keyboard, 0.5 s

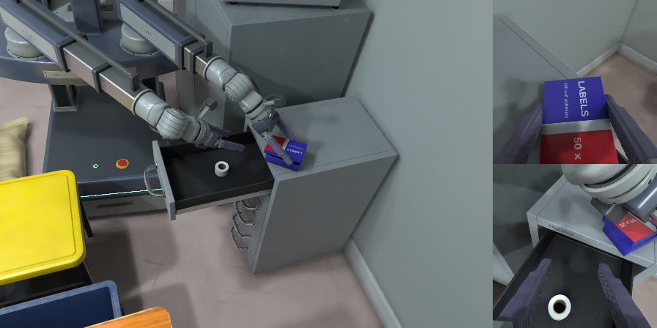R 52 880 816, 66 63 41, 59 -9 -80, 62. L 223 876 785, 70 61 -36, -36 -13 -92, 72. Camera 1533, 8 77 64, 99 -10 0

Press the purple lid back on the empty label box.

L> d4 f3 s7 i2 x6
